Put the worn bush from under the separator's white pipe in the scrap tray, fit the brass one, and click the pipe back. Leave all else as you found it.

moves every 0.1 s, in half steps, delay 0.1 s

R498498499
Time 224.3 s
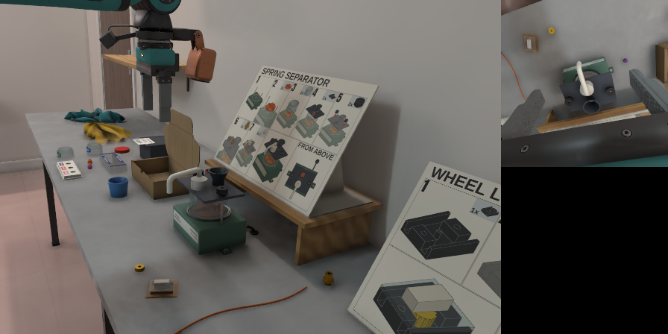C519 R454544452500600500452500587110

E501509
E503530
E506552
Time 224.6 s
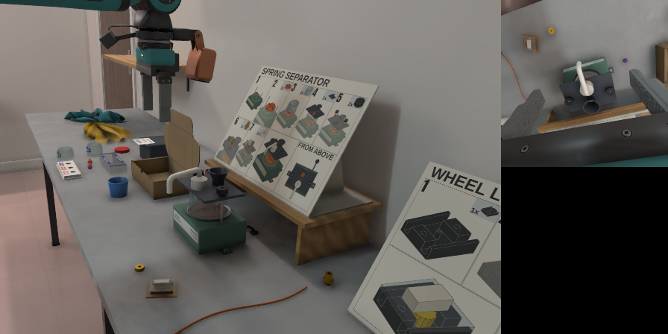C519 R454544452500600500452500587110

E507561
E506547
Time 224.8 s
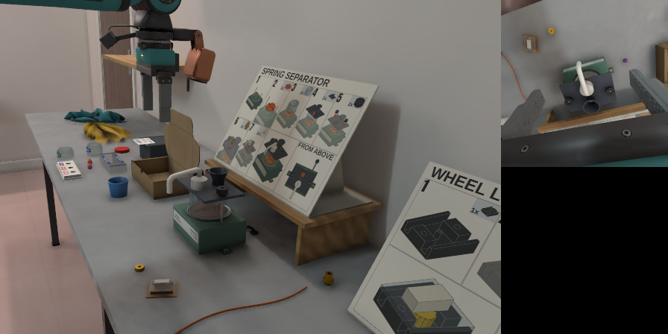C519 R454544452500600500452500587110

hold
hold
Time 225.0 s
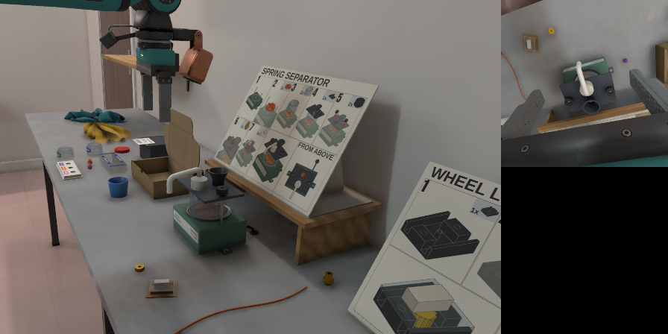C519 R454544452500600500452500587110

hold
hold
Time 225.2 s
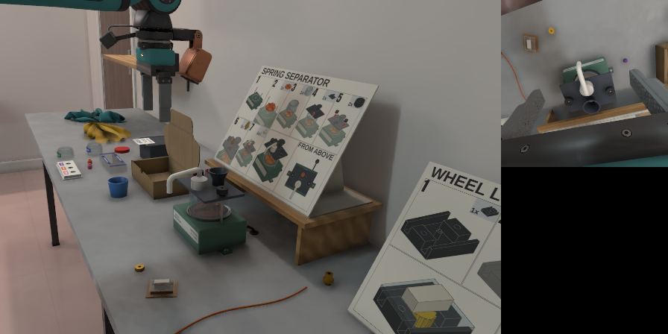C519 R454544452500600500452500587110

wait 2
R504506497504500493460
R508516498509498484460
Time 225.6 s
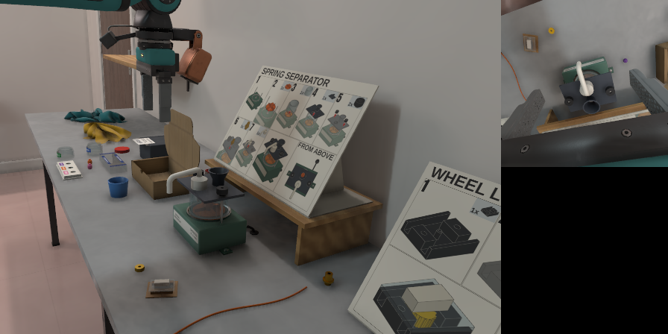C519 R454544452500600500452500587110

R513530498516498475460
R517540498521496466471
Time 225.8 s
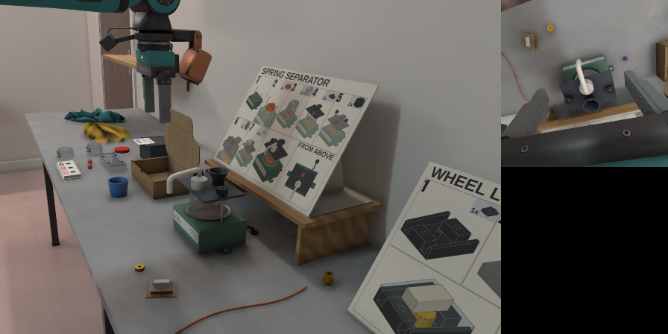C519 R455546452505600503451500587076

R522546498524496461500
R523548499524496458500
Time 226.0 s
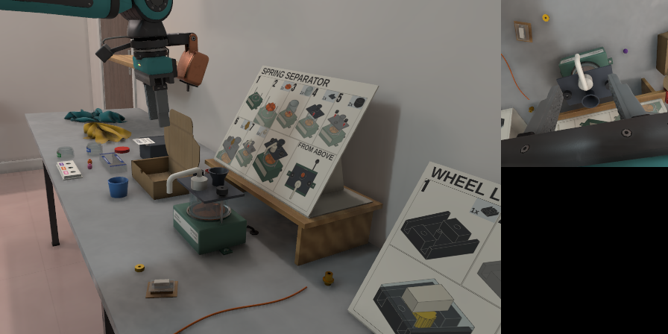C519 R456549452512599507451500587058

R523548500525496457500
R523548500525496457500
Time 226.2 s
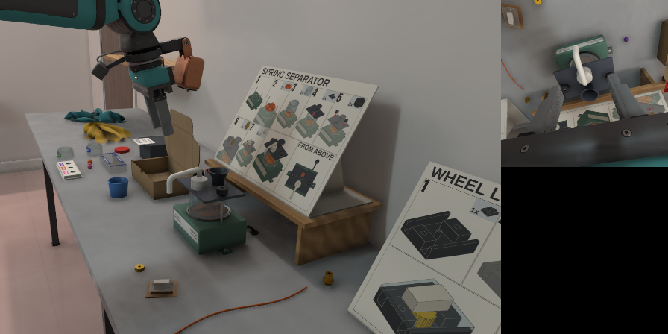C519 R459554452526595516449500586058

R522546499526496457500
R522546499526496457500
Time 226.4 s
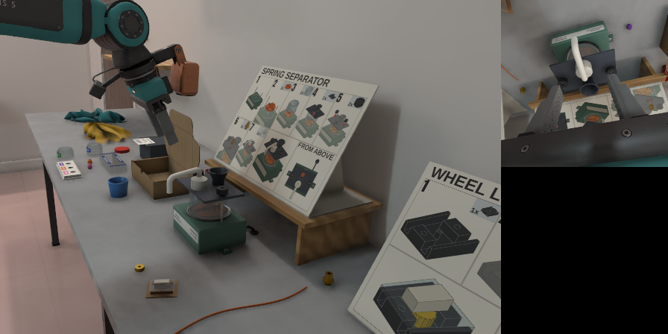C519 R461558452535591521448500586058

R522542502525496459500
R521540504522498464500
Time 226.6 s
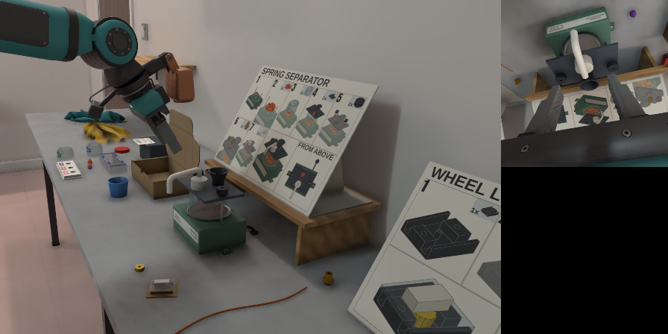C519 R463562452546584528447500585058

R525542509515498476500
R526544514
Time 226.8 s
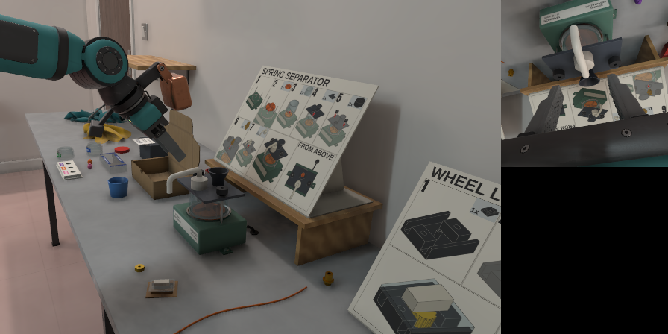C519 R465565452555576534447500585058

R521532511
R512516508
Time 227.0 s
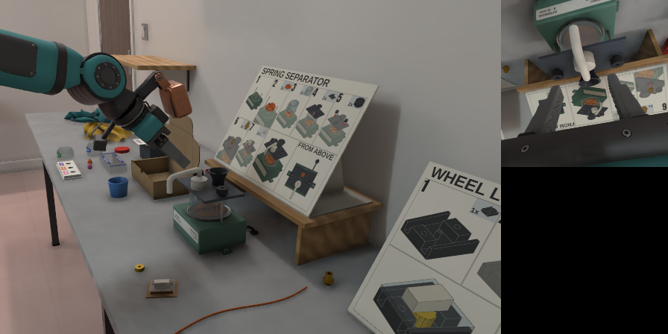C519 R467569454558573537446500584058

hold
hold
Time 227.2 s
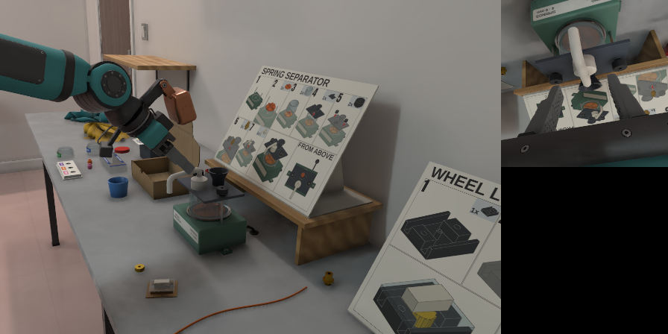C519 R469572455558573537446500584058

hold
hold
R497496498
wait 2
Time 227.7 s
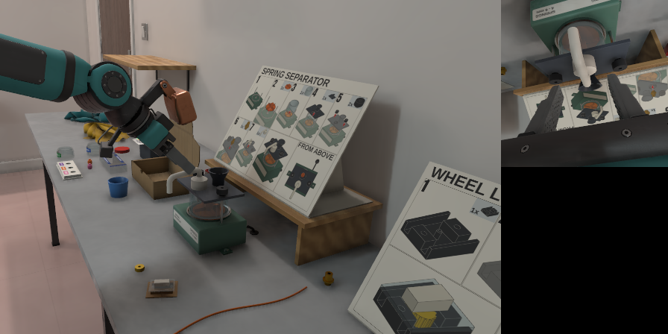C519 R469572455558573537446500584058

R499496497
hold
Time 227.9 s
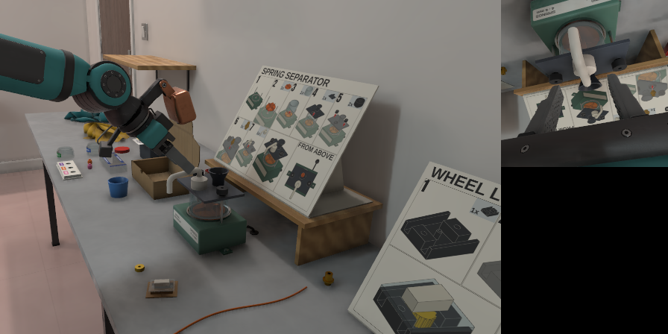C519 R468571455558573537446500584058

hold
hold
R506510506
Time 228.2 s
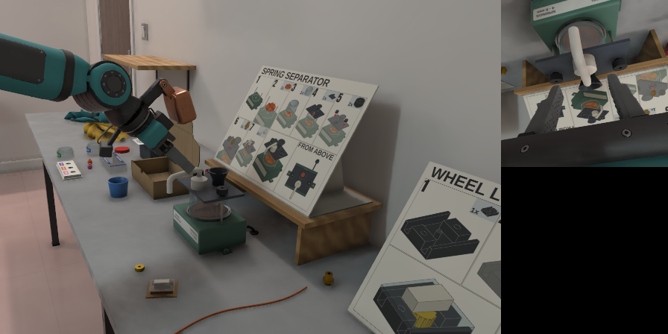C519 R469571454558573537446500584058

R516522512
R531542522
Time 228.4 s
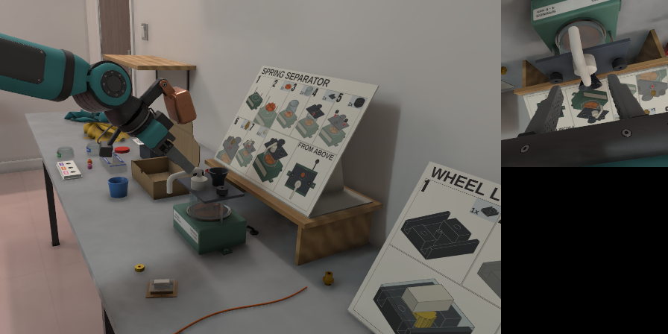C519 R469572455558572537446500584058

R538550526
R537546524
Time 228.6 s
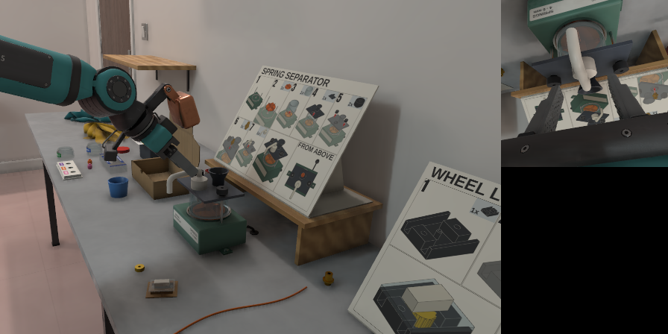C519 R471575456558573537446500584058

R527534517
R515518510
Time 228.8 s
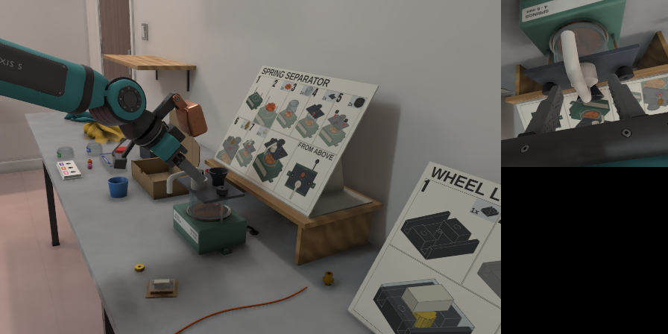C519 R475580459558573537446500584058

R507510504
hold
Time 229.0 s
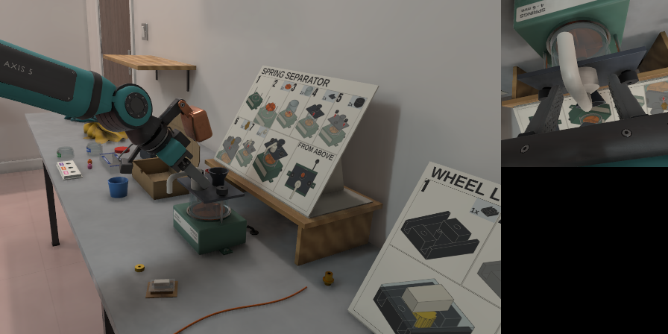C519 R476582460558573537446500584058

hold
hold
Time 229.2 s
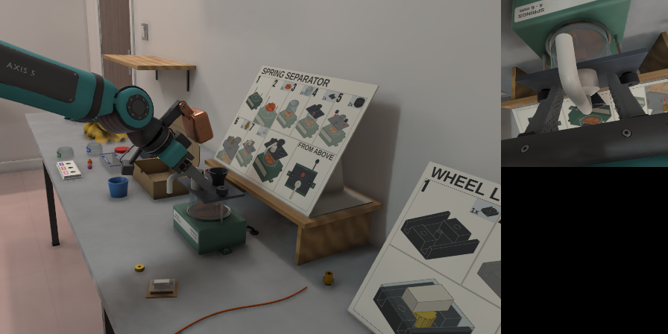C519 R477582460558573537446500584058

R498498499500502500460
R500498500500502500460
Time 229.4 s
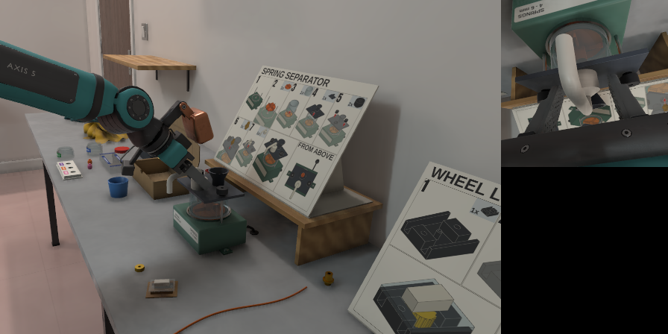C519 R477583460558573537446500584054

R500498500500500500460
R500498500500500500464
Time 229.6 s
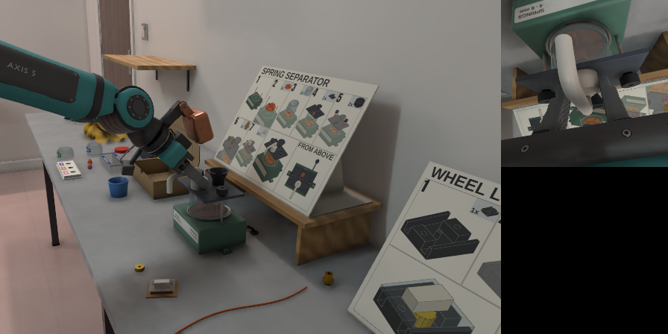C519 R477583460558573536447500585036

hold
hold
hold
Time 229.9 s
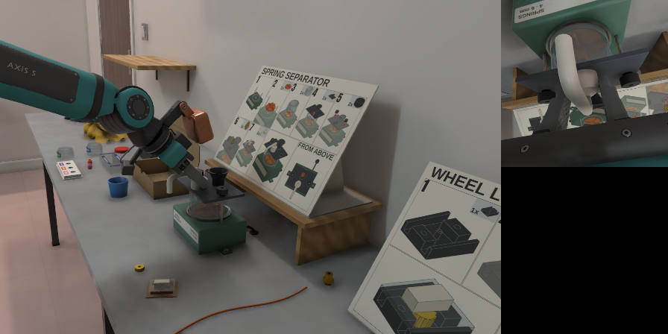C519 R477583460558573536447500585036

hold
R498486499
R497474498
R495456497
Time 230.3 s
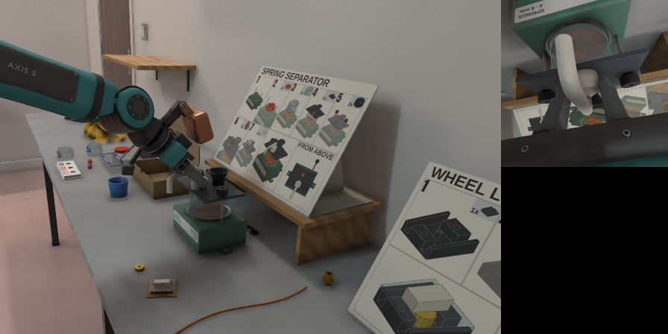C519 R477582460558573536447500585036

R493452496
R495462497
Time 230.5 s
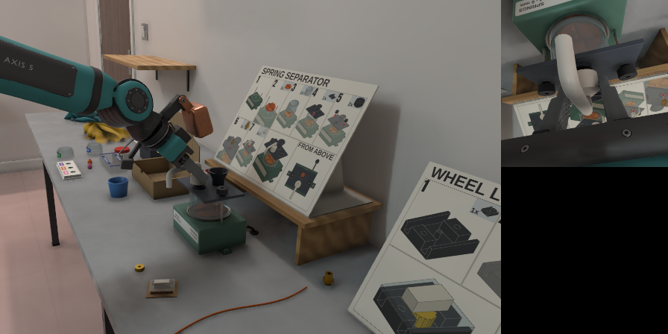C519 R477578460558573536447500585036

hold
hold
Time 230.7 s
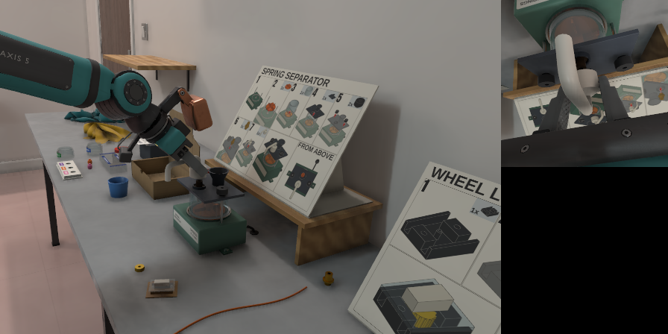C519 R476575460558573536447500585036

hold
R482496487
R464500475
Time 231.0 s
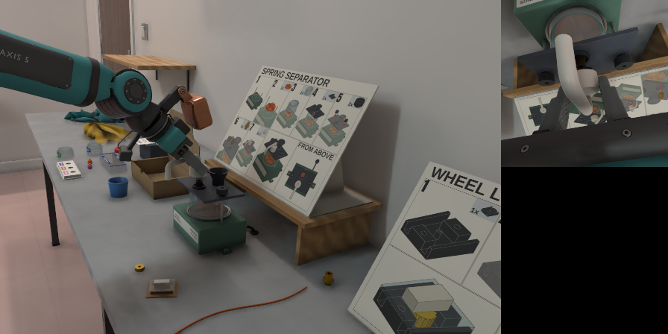C519 R476575460558573536447500585036

R437516458
R425542450
